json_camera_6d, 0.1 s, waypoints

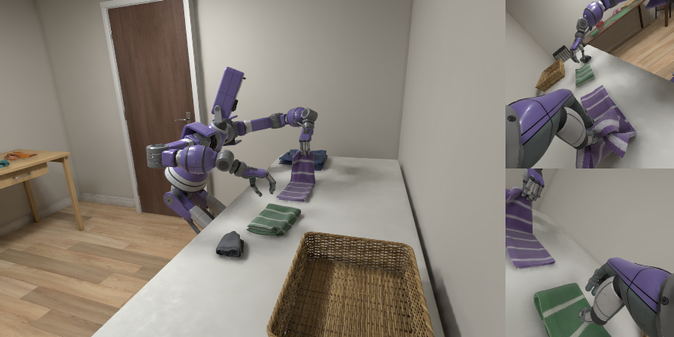R 53 98 1302, 35 88 31, 93 -36 -2, 32, tips 15 23 124, 21 70 125, 4 70 125, -13 70 122. L 284 -86 1713, 5 95 31, 34 -31 89, 3, tips 14 -34 125, 22 -50 125, 4 -53 127, -13 -47 122. Base. Camera 1393, -5 -95 -30
{"right": {"position": [0.053, 0.098, 1.302], "rotation": [-0.090, -0.293, 0.952, 0.931, -0.364, -0.024], "gripper": 0.032, "thumb": [0.015, 0.023, 0.124], "index": [0.021, 0.070, 0.125], "middle": [0.004, 0.070, 0.125], "ring": [-0.013, 0.070, 0.122]}, "left": {"position": [0.284, -0.086, 1.713], "rotation": [-0.940, -0.058, 0.336, 0.337, -0.312, 0.888], "gripper": 0.003, "thumb": [0.014, -0.034, 0.125], "index": [0.022, -0.050, 0.125], "middle": [0.004, -0.053, 0.127], "ring": [-0.013, -0.047, 0.122]}, "base": [0.000, 0.000, 0.000]}

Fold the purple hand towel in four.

{"right": {"position": [0.054, 0.098, 1.302], "rotation": [-0.076, -0.292, 0.953, 0.930, -0.366, -0.038], "gripper": 0.032, "thumb": [0.015, 0.022, 0.124], "index": [0.021, 0.071, 0.125], "middle": [0.004, 0.070, 0.125], "ring": [-0.013, 0.070, 0.122]}, "left": {"position": [0.268, -0.083, 1.670], "rotation": [-0.940, -0.060, 0.337, 0.337, -0.339, 0.878], "gripper": 0.001, "thumb": [0.021, -0.078, 0.102], "index": [0.017, -0.024, 0.111], "middle": [0.005, -0.038, 0.118], "ring": [-0.013, -0.047, 0.122]}, "base": [0.000, -0.001, 0.000]}
